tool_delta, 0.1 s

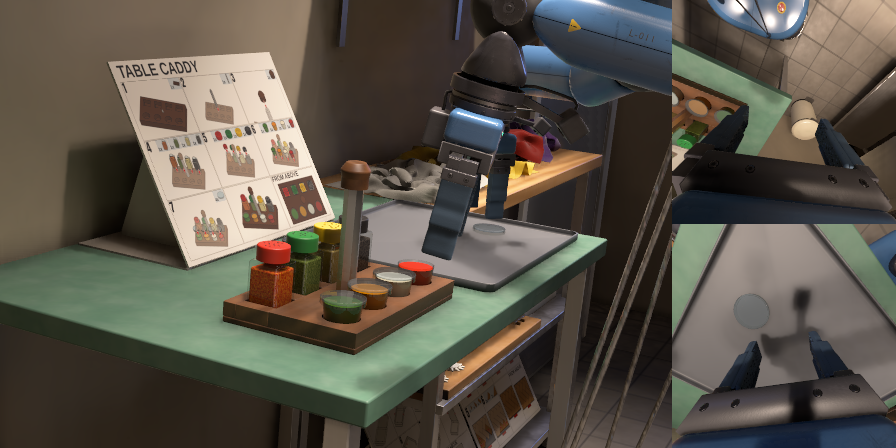R 265 363 1764, 1 100 0, 39 0 -92, 68. L 127 247 1061, -17 98 3, -20 0 -98, 94. Base. Camera 422, 2 23 97, 100 -8 0

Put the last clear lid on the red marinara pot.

R531466509501499502500 L500500500 B500500500
